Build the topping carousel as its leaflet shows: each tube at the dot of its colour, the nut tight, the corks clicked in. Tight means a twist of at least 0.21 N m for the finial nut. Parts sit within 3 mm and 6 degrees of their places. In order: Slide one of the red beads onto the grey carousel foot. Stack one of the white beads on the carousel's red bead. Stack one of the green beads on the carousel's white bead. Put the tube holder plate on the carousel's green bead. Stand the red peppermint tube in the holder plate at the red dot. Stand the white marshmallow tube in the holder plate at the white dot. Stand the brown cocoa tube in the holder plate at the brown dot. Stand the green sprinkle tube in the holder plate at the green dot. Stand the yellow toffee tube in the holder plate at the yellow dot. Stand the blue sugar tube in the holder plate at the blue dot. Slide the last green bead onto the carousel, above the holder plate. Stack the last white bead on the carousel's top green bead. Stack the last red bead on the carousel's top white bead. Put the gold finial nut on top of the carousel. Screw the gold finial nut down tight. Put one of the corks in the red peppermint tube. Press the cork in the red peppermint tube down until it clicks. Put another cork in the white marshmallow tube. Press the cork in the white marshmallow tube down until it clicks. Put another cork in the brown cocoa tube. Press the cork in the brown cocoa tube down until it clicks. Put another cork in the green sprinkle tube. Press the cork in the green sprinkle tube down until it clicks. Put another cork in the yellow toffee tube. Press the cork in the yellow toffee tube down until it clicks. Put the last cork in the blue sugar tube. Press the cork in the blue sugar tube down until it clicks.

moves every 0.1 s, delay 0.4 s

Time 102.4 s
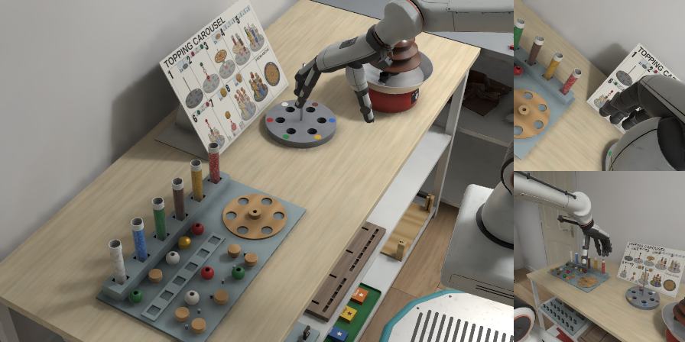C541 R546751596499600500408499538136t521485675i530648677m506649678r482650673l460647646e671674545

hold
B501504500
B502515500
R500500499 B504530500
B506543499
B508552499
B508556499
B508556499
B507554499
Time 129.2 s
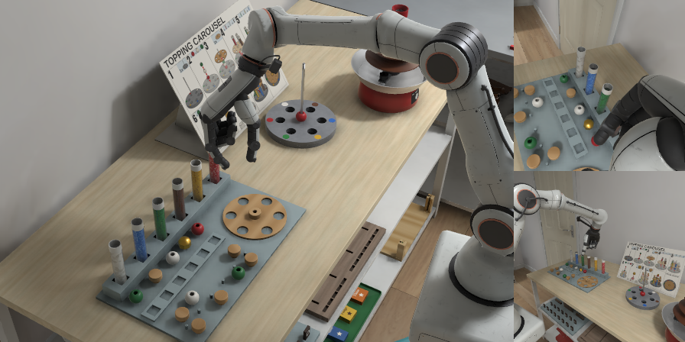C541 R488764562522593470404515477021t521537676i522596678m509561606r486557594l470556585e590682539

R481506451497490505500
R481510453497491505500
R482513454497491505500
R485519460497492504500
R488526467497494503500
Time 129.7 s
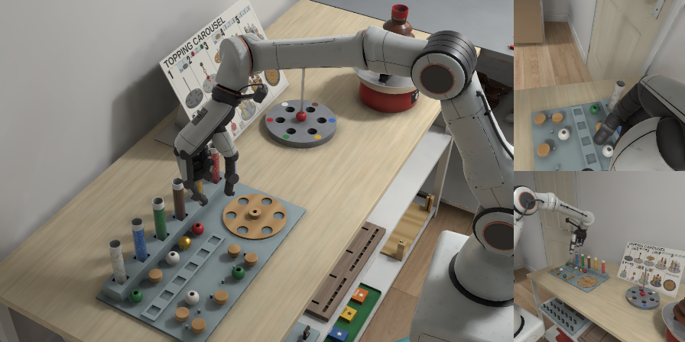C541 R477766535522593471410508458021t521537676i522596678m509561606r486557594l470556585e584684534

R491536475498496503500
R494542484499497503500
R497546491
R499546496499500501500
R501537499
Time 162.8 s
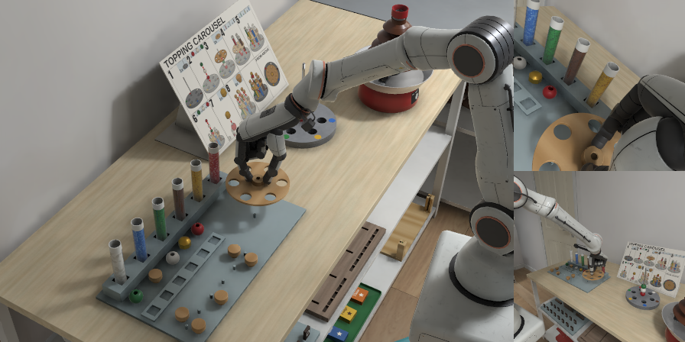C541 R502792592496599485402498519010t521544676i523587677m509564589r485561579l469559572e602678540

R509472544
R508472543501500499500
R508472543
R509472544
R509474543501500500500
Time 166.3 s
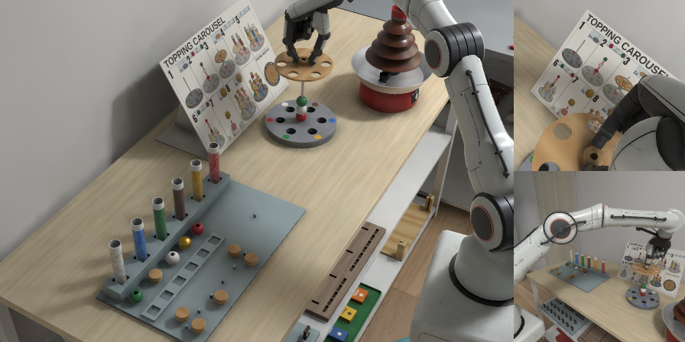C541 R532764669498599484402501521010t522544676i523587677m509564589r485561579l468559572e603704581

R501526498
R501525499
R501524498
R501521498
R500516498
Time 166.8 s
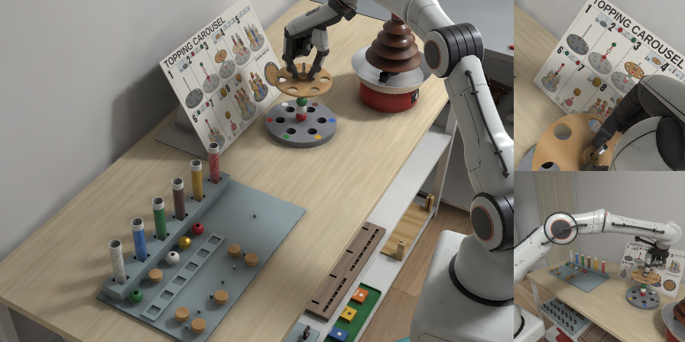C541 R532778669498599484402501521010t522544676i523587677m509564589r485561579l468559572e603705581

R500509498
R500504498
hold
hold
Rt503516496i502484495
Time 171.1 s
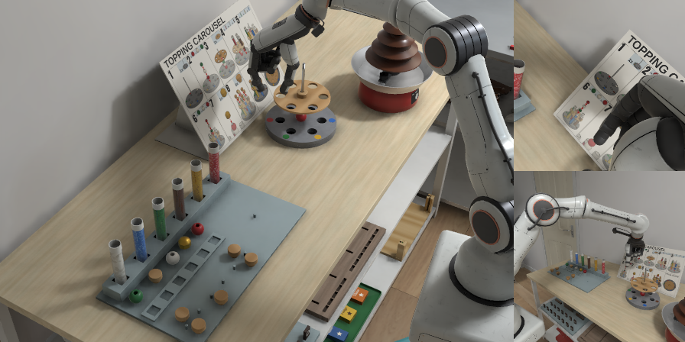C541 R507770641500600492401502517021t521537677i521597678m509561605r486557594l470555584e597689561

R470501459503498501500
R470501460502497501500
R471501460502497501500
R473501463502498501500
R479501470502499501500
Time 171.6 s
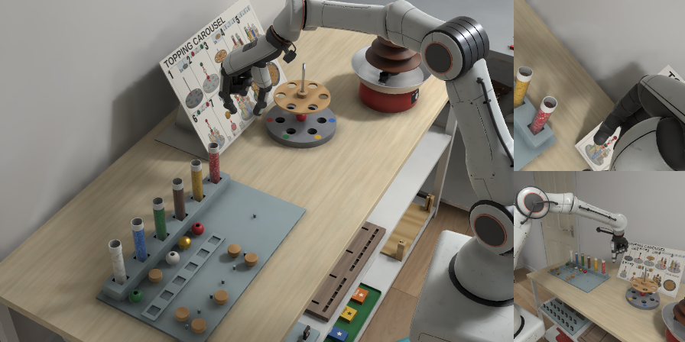C541 R490771619501600497401501514021t521537677i521597678m509561605r486557594l470555584e594685550

R486503481501499501500
R494504490
hold
hold
hold
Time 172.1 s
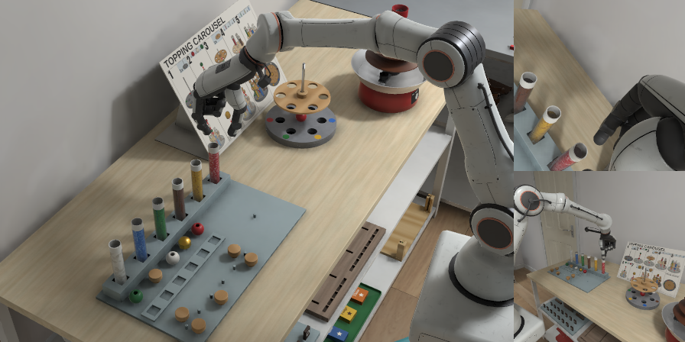C541 R477772602501600500401501510021t521537677i521597678m509561605r486557594l470555584e590683544

R500499500
R500500500
R497507500
R495515501
R495519501
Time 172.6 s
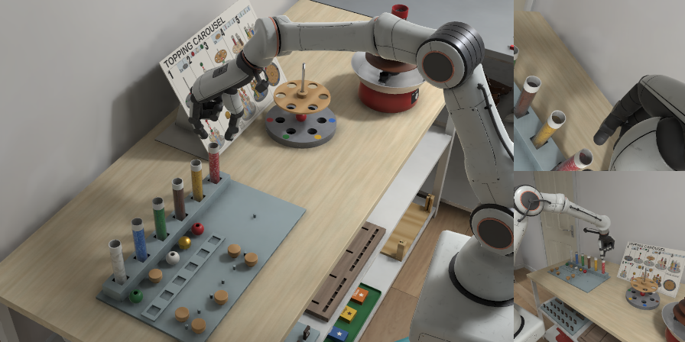C541 R477773601500600500401500510021t521537677i521597678m509561605r486557594l470555584e590684543

R497518501
R499515500
R501512499
R501507499
R501502500
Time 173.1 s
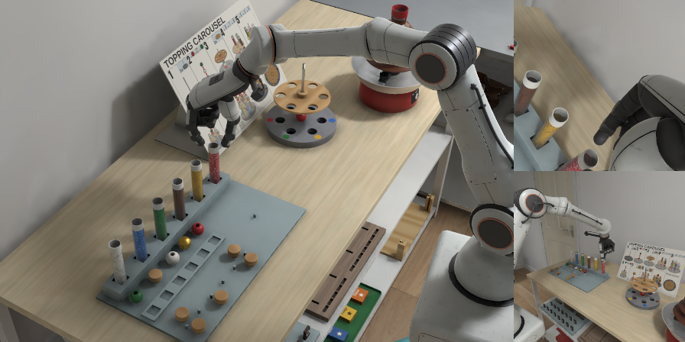C541 R474781602500600500400500510021t521537677i521597678m509561605r486557594l470555584e587686546

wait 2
Rt501504500i500496500
Rt500509500i500491500
Rt500503499i500497499
Rt500507498i500493498m500501499r500500498l500500499
Rt500504500i500495500m500501501r500499500l501500500
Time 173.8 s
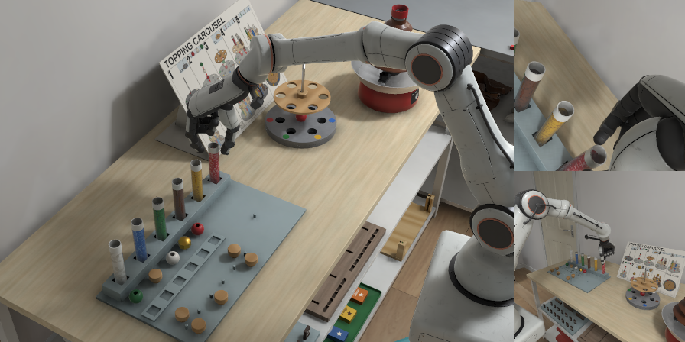C541 R474784602500600500401500510021t521537677i521596678m509561605r486557594l470555584e586687546

Rt500502501i500498501r500500501l500500501
Rt500500499i500499499m499500500r500500501l501500500
Rt501505498i501495498m500500496r500501496l500501497
R501498500t501510497i501491497r500500496l501501496
R501488500m500500495r500500496l501501496
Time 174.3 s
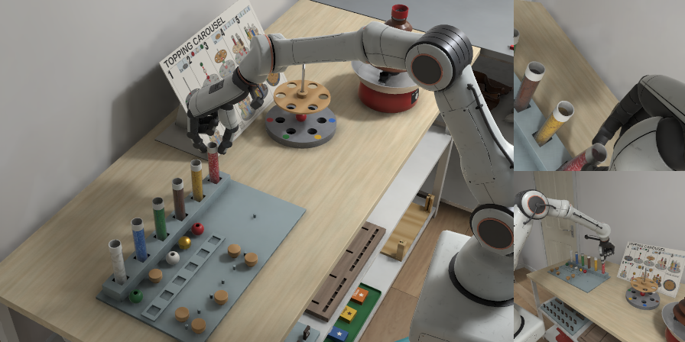C541 R474784602500600500401500510010t521544677i522588678m509562605r486557593l470555584e586687546

R501477500t501511497i501491497m500500495r500500496l501501496
R501474501r500500496
R503476503m500500496r500501496l500501497
R509478513500502500500m500500496r500501496l500501497
R516478524500504500500
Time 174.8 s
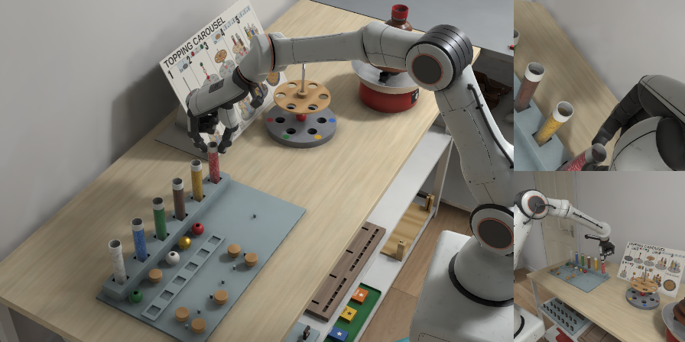C541 R474781602500600500401500510009t521545676i522587677m509563600r486557589l470556580e587686545

R523479534500505500500i501490498m500500496r499501496l500501497
R527481541500506500500
R529483544500506500500m500500496r500501497l500501498
R529486544500506499500m500501497r500502498
R530487545500507499500
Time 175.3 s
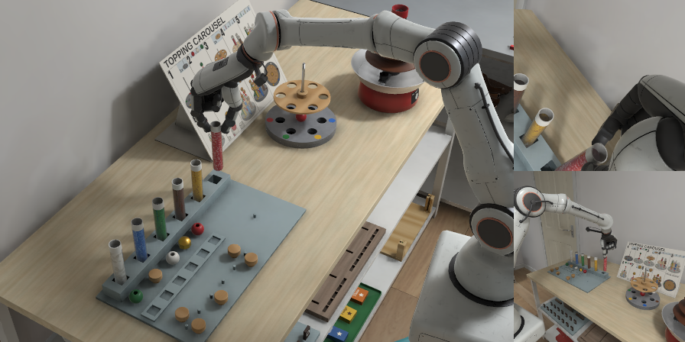C541 R479769609500600500401500514008t521545676i522587677m509563594r486558583l470558575e591684546

R529489545500507500500
R529490544501507500500
R530491544501507499500
R530492544500507499500
R530493545500507500500
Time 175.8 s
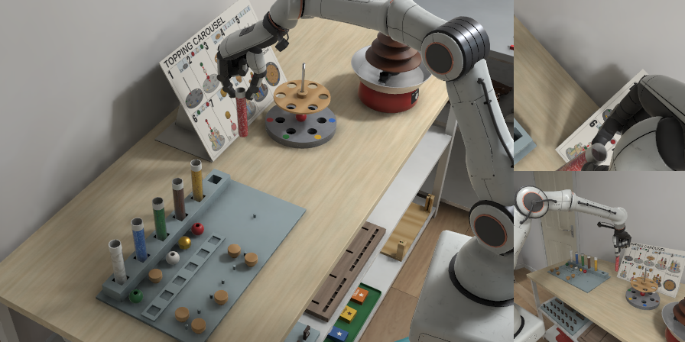C541 R494761634499600500403500526009t521546676i522587678m510564589r486560580l469559573e595686554

R528493542501506500500
R525494537501506500500
R518498527501505499500
R511502516
R505502506501501500500
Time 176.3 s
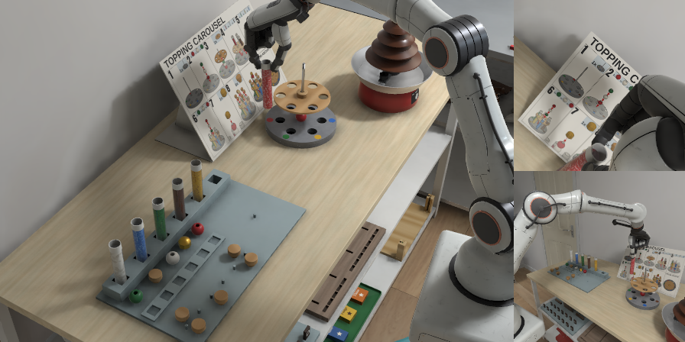C541 R510757658499600499408500538009t521546676i522587678m510564589r486560580l469559573e598691564

hold
hold
hold
hold
R500498499
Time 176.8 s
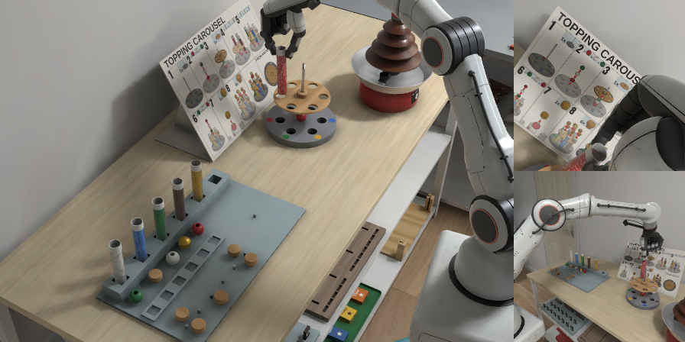C541 R517758669500600500410500543009t521546676i522587678m510564589r486560580l469559573e598694569

R500499499
R501502500501500502500
R502504501501500503500
R502503501501500502500
R501504500501500501500
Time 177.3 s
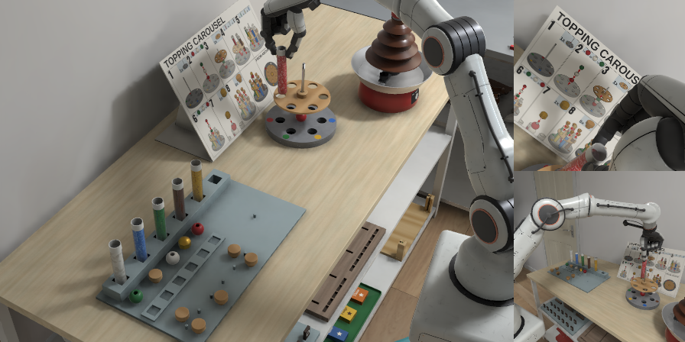C541 R517757669500600500410500543009t521546676i522587678m510564589r486560580l469559573e598694569

R500505499
R500504499
R501504499
R501504498
R501502498t502510498r499501499
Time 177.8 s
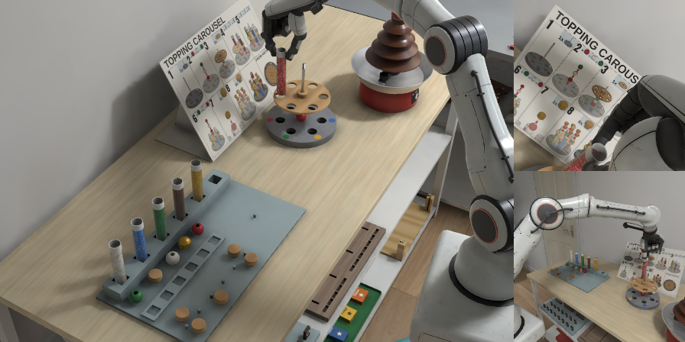C541 R517760670497600501410497543009t521546676i522587678m510564589r486560580l469559573e599693568

hold
hold
hold
hold
hold
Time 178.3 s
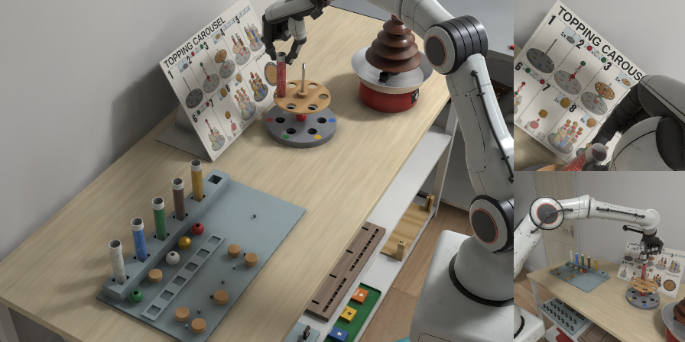C541 R517762670497600502410497543009t521545676i522587678m510564589r485561579l469559572e599693568

hold
R500499498
hold
hold
R501498499
hold
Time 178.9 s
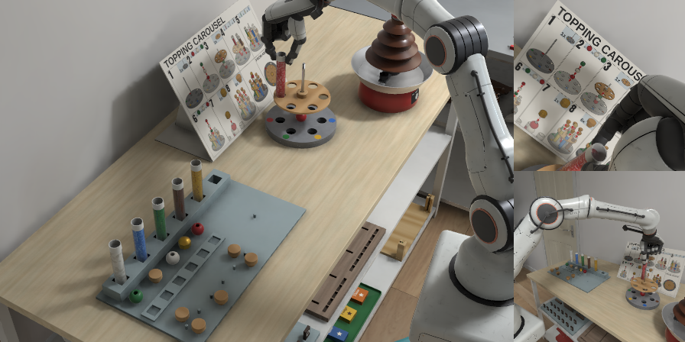C541 R517762670497600502410496543009t521545676i522587678m510564589r485561579l469559572e599693568

R501504498
R500514497
R500523497
R501527498
R501527498
R501526498
R501521498
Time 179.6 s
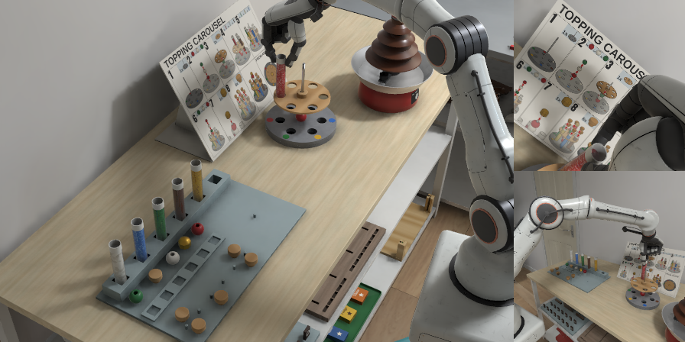C541 R517767669497600501410497543009t521545676i522587678m510564589r485561579l469559572e599693568

R501514499
R501509499
R501508499
R500506498
hold
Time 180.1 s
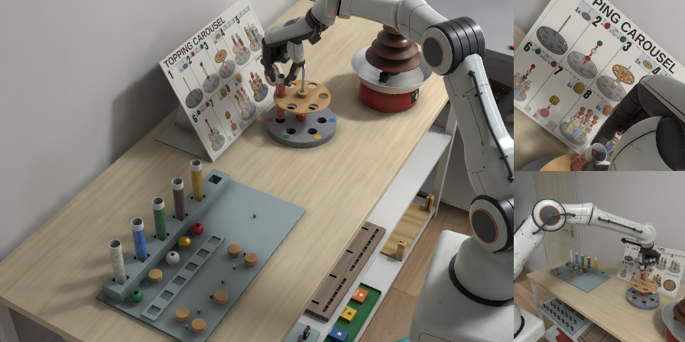C541 R517780669497600501410497543009t521545676i522587678m510564589r485561579l469559572e598695570

hold
hold
Rt501507498i501492497
Rt500502499i500497499
R501498499t500499500i500501500
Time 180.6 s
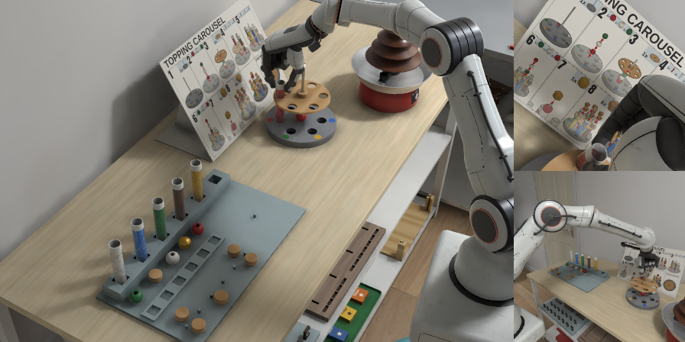C541 R517784669497600502410496543009t521545676i522587678m510564589r485561579l469559572e598695570

Rt500499500i500502500
Rt500499500
Rt500498500i499502500
Rt500495500i499506500m500499502r500499502l500499502
Rt500495500m500501505l500500504
Rm499498509r500498508l500499505
R500498499m499499505r500498506l501497508
R500493499m500497507r500499503
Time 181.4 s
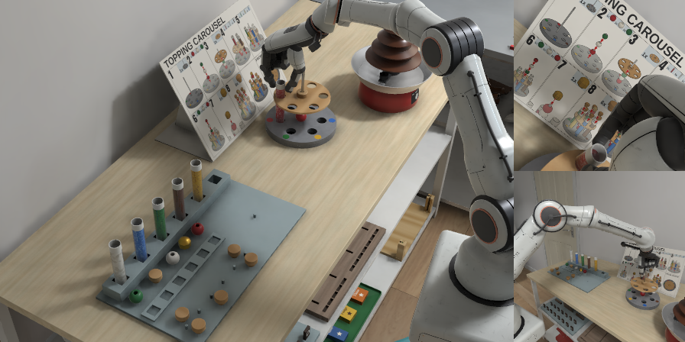C541 R517784669497600502410496543015t521541676i521592678m510564590r485560580l469559573e598695570

R499488496500499500500m500498506r501498505l501500503
R494486487500498500500l501500502
R487489477500497500500m500501503r500499504l501500502
R480490466500495499500r500500503
R476490458500493499500m500501502r500501502l501499501
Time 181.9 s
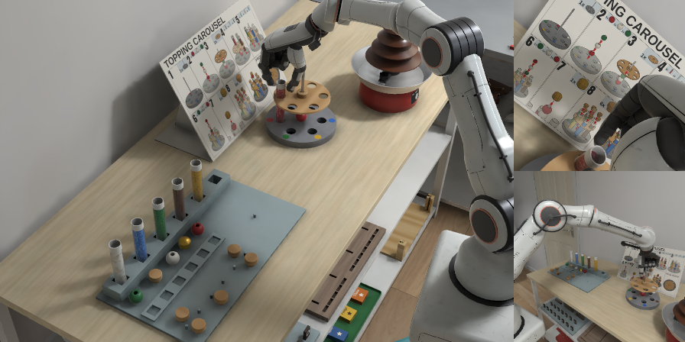C541 R517781669497600502410496543019t521538676i521596678m509560601r486557588l469556582e598695569

R474491455500492499500m499501502
R473492454499492499500
R472493453499492499500
R473494453499492499500m500501501
R473495453499492500500
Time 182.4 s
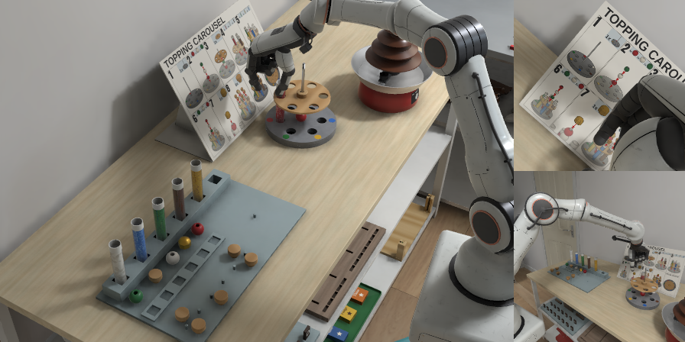C541 R506776651498600502406497534019t521538676i521596678m509561604r486557593l470555584e597689560

R473495453499492500500
R474495454499492500500
R474496454499492500500
R473496454499493500500
R473496454499493500500
